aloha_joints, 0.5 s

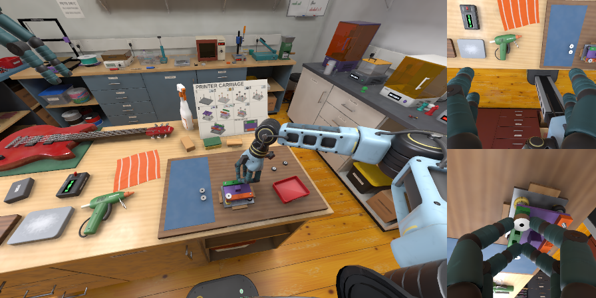R joints 88 52 -100 106 -81 69 37, 445 -147 954, -7 28 -96, -97 -23 1, 14, tips 18 -15 130, 19 16 131, -19 5 127, -19 -6 127. L joints 153 29 -139 59 -42 111 -75, 476 303 1351, 0 0 -100, 0 -100 0, 112, tips 19 66 131, 19 -66 131, -19 -66 131, -19 66 131. Torso joints 745. Base. Head -10 45. Camera 134 -14 1448, 69 -12 -71, -17 -98 0
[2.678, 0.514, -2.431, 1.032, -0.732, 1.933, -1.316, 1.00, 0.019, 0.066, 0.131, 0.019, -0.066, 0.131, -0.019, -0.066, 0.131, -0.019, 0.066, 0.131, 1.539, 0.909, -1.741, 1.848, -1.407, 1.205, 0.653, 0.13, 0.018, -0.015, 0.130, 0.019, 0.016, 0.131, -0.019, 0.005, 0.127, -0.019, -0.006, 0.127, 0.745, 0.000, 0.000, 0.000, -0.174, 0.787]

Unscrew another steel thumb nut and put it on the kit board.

[2.677, 0.511, -2.430, 1.024, -0.731, 1.937, -1.318, 1.00, 0.019, 0.066, 0.131, 0.019, -0.066, 0.131, -0.019, -0.066, 0.131, -0.019, 0.066, 0.131, 1.553, 0.700, -1.749, 1.648, -1.354, 1.544, -0.602, 0.00, 0.018, 0.000, 0.125, 0.019, -0.004, 0.122, -0.019, -0.004, 0.122, -0.019, 0.004, 0.122, 0.744, 0.000, 0.000, 0.000, -0.174, 0.787]
